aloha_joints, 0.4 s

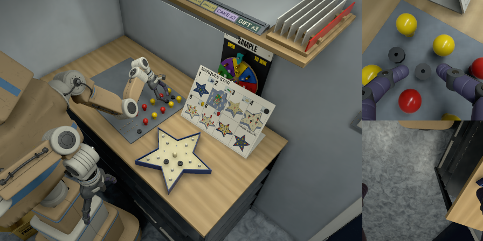R joints 129 -8 -99 79 -84 40 86, 347 -20 318, 0 0 -100, 0 100 0, 126, tips 0 -74 146, 0 74 147. L joints 29 23 95 89 8 -106 -3, 210 703 53, 53 10 -84, 19 -98 0, 32, tips 0 25 146, 0 -24 147. Torso joints 581. Base. Camera 718 -253 1158, -25 58 -77, 91 41 1
[0.514, 0.393, 1.658, 1.548, 0.143, -1.844, -0.051, 0.25, 0.000, 0.025, 0.146, 0.000, -0.024, 0.147, 2.244, -0.133, -1.728, 1.381, -1.460, 0.693, 1.499, 1.00, 0.000, -0.074, 0.146, 0.000, 0.074, 0.147, 0.581, 0.000, 0.000, 0.000]

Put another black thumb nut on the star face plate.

[0.515, 0.376, 1.707, 1.476, 0.137, -1.751, -0.087, 0.18, 0.000, 0.020, 0.146, 0.000, -0.018, 0.147, 2.244, -0.133, -1.728, 1.381, -1.460, 0.693, 1.499, 1.00, 0.000, -0.074, 0.146, 0.000, 0.074, 0.147, 0.581, 0.000, 0.000, 0.000]
